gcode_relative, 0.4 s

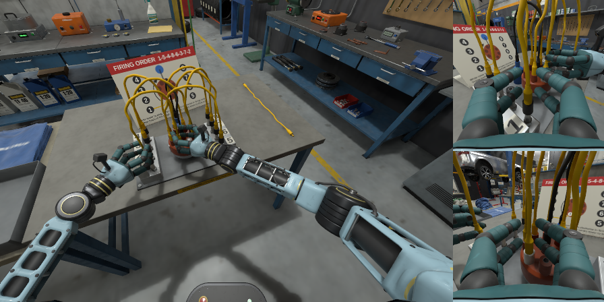R 582 169 161, 53 85 -1, 85 -53 -1, 21, tips 19 -19 131, 19 18 131, -19 18 131, -19 -18 131. L 505 271 165, 90 -43 -5, -43 -90 0, 21, tips 19 19 131, 19 -18 131, -19 -18 131, -19 18 131. Base. Head 0 49. Camera 131 1 589, 66 0 -75, 0 -100 0

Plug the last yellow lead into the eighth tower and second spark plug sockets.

T1 G91 G1 X-4.3 Y-7.6 Z1.2 A0.0 B0.0 C0.0 S20.7
T1 M100 (thumb) 0.0 1.3 -0.1
T1 M100 (index) 0.0 -1.3 -0.4
T1 M100 (ring) 0.0 1.1 -0.2
T2 G91 G1 X-8.4 Y4.3 Z1.3 A0.0 B0.0 C0.0 S21.5
T2 M100 (thumb) -0.4 -1.1 -0.2
T2 M100 (index) 0.0 1.3 -0.5
T2 M100 (middle) 0.0 1.2 -0.4
T2 M100 (ring) 0.0 -1.3 -0.1
